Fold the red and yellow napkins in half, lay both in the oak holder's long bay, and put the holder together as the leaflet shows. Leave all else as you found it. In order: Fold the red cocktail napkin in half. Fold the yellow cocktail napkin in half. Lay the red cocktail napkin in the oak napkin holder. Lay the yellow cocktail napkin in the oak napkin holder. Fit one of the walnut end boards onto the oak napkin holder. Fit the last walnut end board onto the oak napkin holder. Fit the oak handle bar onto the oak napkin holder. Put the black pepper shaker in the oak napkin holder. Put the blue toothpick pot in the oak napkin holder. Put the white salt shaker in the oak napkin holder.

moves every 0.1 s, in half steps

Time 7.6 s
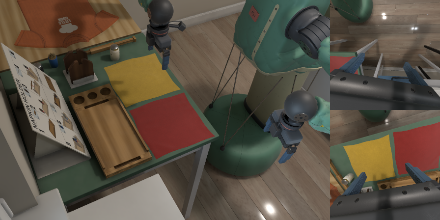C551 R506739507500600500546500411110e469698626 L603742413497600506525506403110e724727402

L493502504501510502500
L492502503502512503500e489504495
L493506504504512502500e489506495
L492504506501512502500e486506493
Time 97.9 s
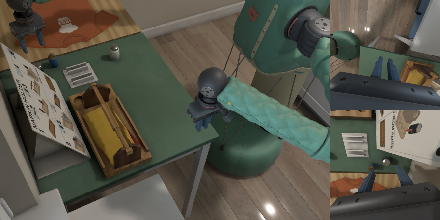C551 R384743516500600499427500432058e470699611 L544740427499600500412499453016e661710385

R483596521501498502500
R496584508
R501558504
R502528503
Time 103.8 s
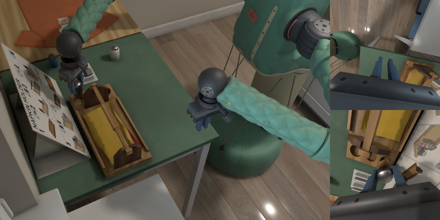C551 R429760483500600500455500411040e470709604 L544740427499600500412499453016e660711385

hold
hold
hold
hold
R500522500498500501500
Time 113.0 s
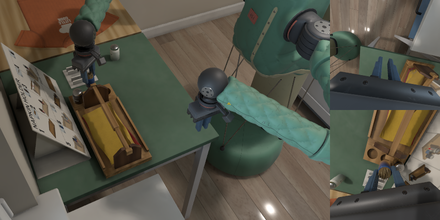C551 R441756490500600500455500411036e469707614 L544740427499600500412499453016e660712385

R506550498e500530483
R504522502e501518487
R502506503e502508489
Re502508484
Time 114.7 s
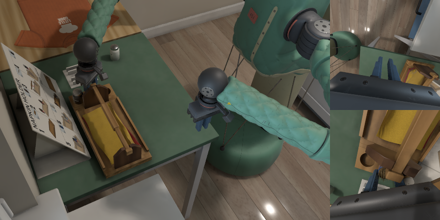C551 R442772490500600500455500411036e469715614 L544740427499600500412499453016e660712385

hold
R502502503
hold
hold
R501502502500500500513
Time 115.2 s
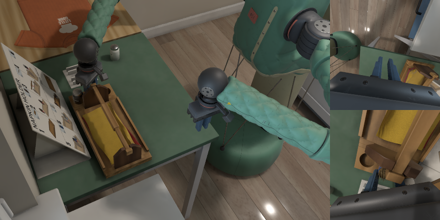C551 R442772490500600499455499411036e469715614 L544740427499600500412499453016e660712385

hold
hold
hold
hold
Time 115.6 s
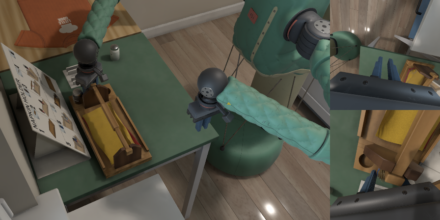C551 R442773490500600500455500411049e469716614 L544740427499600500412499453016e660712385

hold
hold
hold
R501474504e500490486
R502450506e501476487 Le488504501
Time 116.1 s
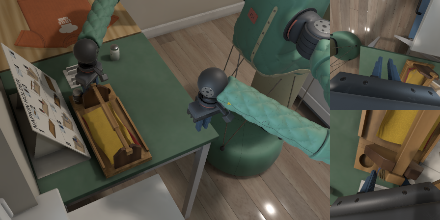C551 R442772490500600500455500411049e469715614 L544740427499600500412499453016e660712385

R505420521e501464504
R514414541
R518424570
R525448594
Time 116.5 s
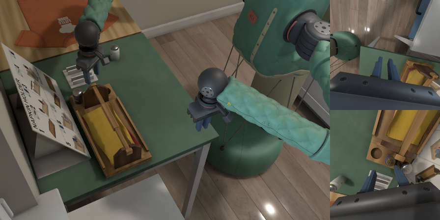C551 R444756497499600499455499411049e468707622 L544740427499600500412499453016e660712385

R527474610
R529486613e503502597
R530494612e508500596
R531496610
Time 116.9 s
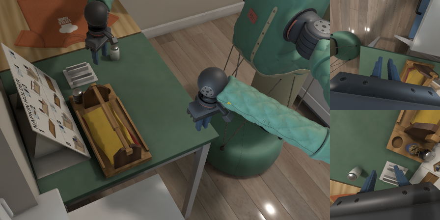C551 R450752519499600499455499411049e469705645 L544740427499600500412499453016e660712385

R530502612
R530504615
R530512612
R528518605
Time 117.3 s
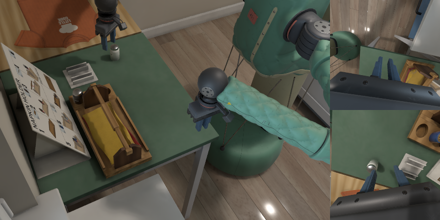C551 R456754542499600499455499411049e474708668 L544740427499600500412499453016e660712385

R521524573e519512560
R512528543
R505520518
hold
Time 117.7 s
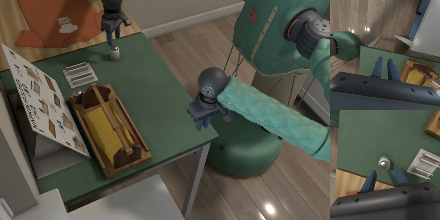C551 R459759553500600499455499411049e478710678 L544740427499600500412499453016e660712385

hold
hold
hold
hold
hold
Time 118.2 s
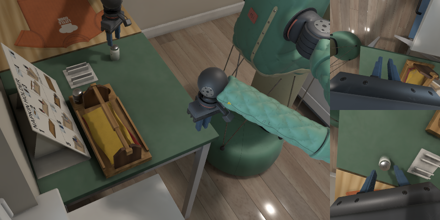C551 R459759553500600500455499411049e478710678 L544740427499600500412499453016e660712385

R501514502500498500509
R502534503
R502554503
R501562502
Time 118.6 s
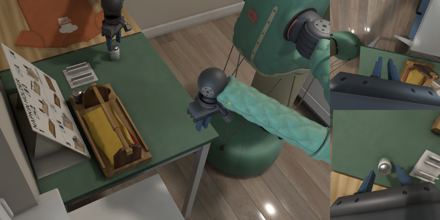C551 R459767553500600500456500410058e478713678 L544740427499600500412499453016e660712385

R501556502
R501538502
R501518502
hold
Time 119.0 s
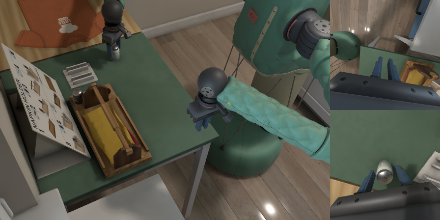C551 R459775553500600500455500410058e478717678 L544740427499600500412499453016e660712385

hold
hold
R501498502500500500460
R501498502500500500460
R502496503500500500460
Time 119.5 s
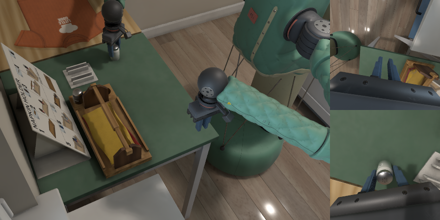C551 R459775553500600500456500410041e478717678 L544740427499600500412499453016e660712385

R502496503500500500460
R499496503500500500490
R501496502500500500490
R501496502500500500490
hold
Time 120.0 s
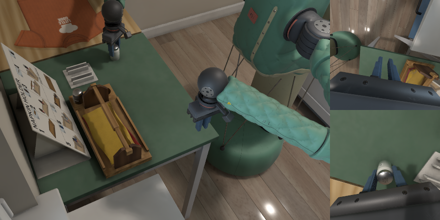C551 R459775553500600500456500410040e478717678 L544740427499600500412499453016e660712385

hold
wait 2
R501474502e495486489
R501450497
R500430471
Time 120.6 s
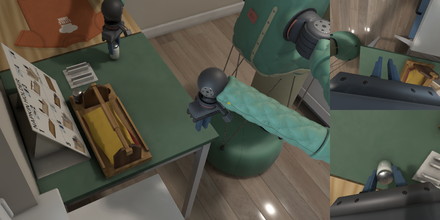C551 R459770553500600500456500410040e477714678 L544740427499600500412499453016e660712385

R498432441
R494446410
R493464394e468486386
R493474384e472484377
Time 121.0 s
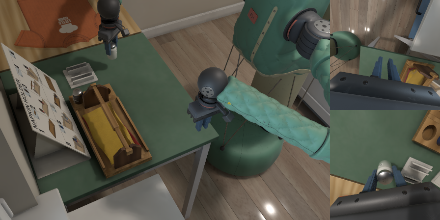C551 R457760536500600500456500410040e472710661 L544740427499600500412499453016e660712385

R493474386
R494478388
R493480391
R493492391
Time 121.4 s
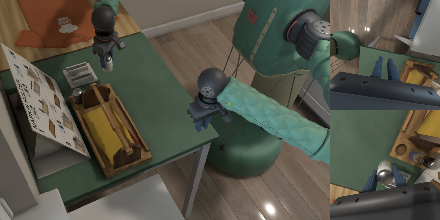C551 R455756512500600500455501410040e469707638 L544740427499600500412499453016e660712385

R494504395e498504383
R495522428
R497532468
R499528496
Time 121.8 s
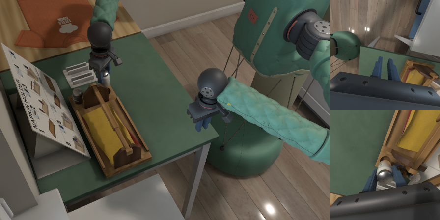C551 R454760496500600501455501410040e468708622 L544740427499600500412499453016e660712385

hold
hold
hold
hold
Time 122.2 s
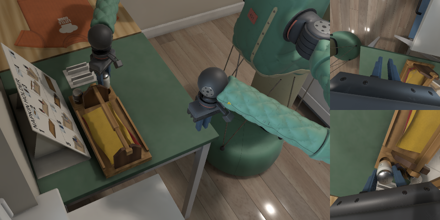C551 R454761496500600500456500410040e468709622 L544740427499600500412499453016e660712385

hold
hold
hold
hold
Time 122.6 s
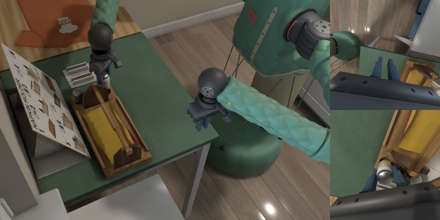C551 R454761496500600500456500410040e468709622 L544740427499600500412499453016e660712385

R499520503
R499544503
R501544504
R501528504
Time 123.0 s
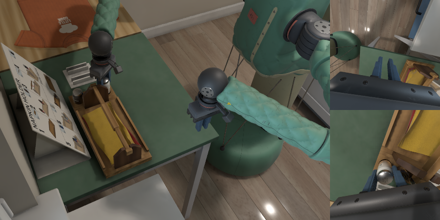C551 R454769496500600500456500410040e468713622 L544740427499600500412499453016e660712385

R501516502
R501514502e500510486
R501510502
R499508503
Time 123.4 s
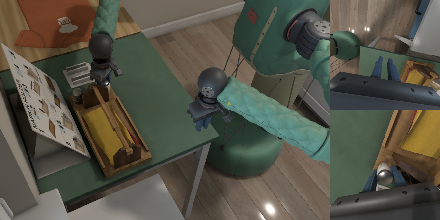C551 R454772496500600500456500410040e468714622 L544740427499600500412499453016e660712385

hold
R502500503
R502498503
hold
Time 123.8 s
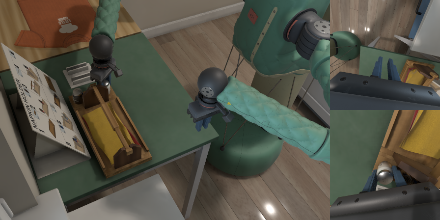C551 R454773496500600500456500410040e468715622 L544740427499600500412499453016e660712385

R499498503500500500514
hold
hold
hold
hold
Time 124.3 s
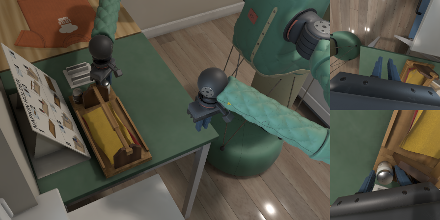C551 R454773496500600500455500410054e468715622 L544740427499600500412499453016e660712385

hold
R502476503
R505450504
R511422509
